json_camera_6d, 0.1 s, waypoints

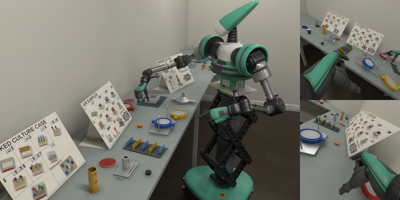R -50 10 2016, 11 98 15, -60 19 -78, 72, tips 16 -12 123, 15 105 123, 6 43 74, -10 40 66, -21 39 60. L 318 86 1552, -34 26 91, 91 -15 38, 68, tips 15 9 124, 15 -103 124, 6 -44 74, -10 -40 66, -21 -39 60. Base. Camera 828, -1 -93 -36
{"right": {"position": [-0.050, 0.010, 2.016], "rotation": [0.790, 0.004, -0.613, -0.603, 0.189, -0.775], "gripper": 0.072, "thumb": [0.016, -0.012, 0.123], "index": [0.015, 0.105, 0.123], "middle": [0.006, 0.043, 0.074], "ring": [-0.010, 0.040, 0.066], "little": [-0.021, 0.039, 0.060]}, "left": {"position": [0.318, 0.086, 1.552], "rotation": [-0.237, -0.954, 0.184, 0.912, -0.153, 0.382], "gripper": 0.068, "thumb": [0.015, 0.009, 0.124], "index": [0.015, -0.103, 0.124], "middle": [0.006, -0.044, 0.074], "ring": [-0.010, -0.040, 0.066], "little": [-0.021, -0.039, 0.060]}, "base": [0.000, 0.000, 0.000]}

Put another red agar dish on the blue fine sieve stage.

{"right": {"position": [-0.091, -0.015, 2.088], "rotation": [0.589, -0.004, -0.808, -0.801, 0.131, -0.584], "gripper": 0.072, "thumb": [0.016, -0.013, 0.123], "index": [0.016, 0.106, 0.124], "middle": [0.006, 0.043, 0.074], "ring": [-0.010, 0.040, 0.067], "little": [-0.021, 0.039, 0.060]}, "left": {"position": [0.318, 0.086, 1.551], "rotation": [-0.246, -0.950, 0.192, 0.908, -0.156, 0.389], "gripper": 0.068, "thumb": [0.014, 0.010, 0.124], "index": [0.015, -0.104, 0.124], "middle": [0.006, -0.044, 0.074], "ring": [-0.010, -0.040, 0.065], "little": [-0.021, -0.039, 0.060]}, "base": [0.000, 0.000, 0.001]}
